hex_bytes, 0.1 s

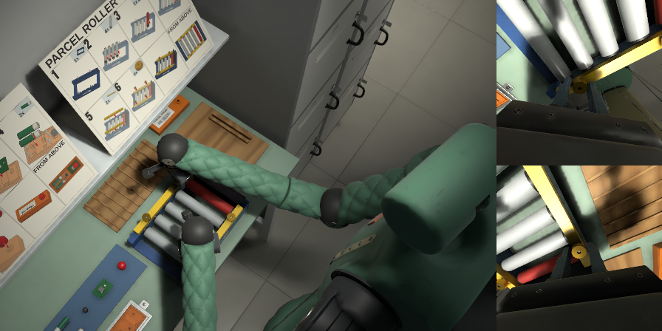R -132 1659 724, 0 100 1, -66 0 75, 31. L -53 1661 485, 1 100 0, 98 -1 20, 31. Base. Camera 1742, 5 90 42, 100 -5 0

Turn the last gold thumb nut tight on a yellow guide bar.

8007FD7F9800805569A707FD80A7FF80A803571A70800800800
